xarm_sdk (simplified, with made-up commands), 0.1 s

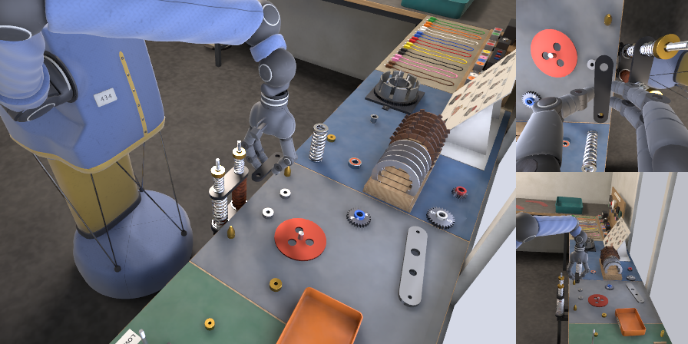R 737 -33 145, -1 -1 -100, -100 2 1, 23, tips 0 -23 176, 15 23 178, -15 23 178. Base. Camera 1089 -664 782, -38 63 -68, 84 54 3
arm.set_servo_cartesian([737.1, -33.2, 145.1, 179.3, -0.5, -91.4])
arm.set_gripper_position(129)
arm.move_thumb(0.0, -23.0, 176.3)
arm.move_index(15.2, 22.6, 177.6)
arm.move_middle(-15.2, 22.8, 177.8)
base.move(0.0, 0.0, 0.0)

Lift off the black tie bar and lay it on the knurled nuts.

arm.set_servo_cartesian([759.0, -26.4, 101.6, 179.8, -0.3, -91.4])
arm.set_gripper_position(48)
arm.move_thumb(0.0, -13.3, 172.3)
arm.move_index(15.2, 14.6, 175.0)
arm.move_middle(-15.2, 14.7, 175.5)
